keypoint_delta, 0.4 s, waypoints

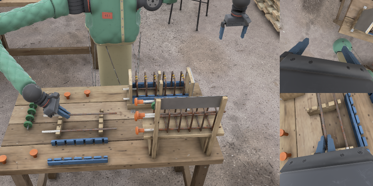R -347 1082 1006, 66 75 4, 7 -1 -100, 9. L 505 824 1355, 0 100 0, -99 0 -13, 110. Base. Camera 1154, 1 68 74, 100 -2 0

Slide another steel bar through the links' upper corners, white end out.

R509447629502498494501499512 L500500500 B500500500
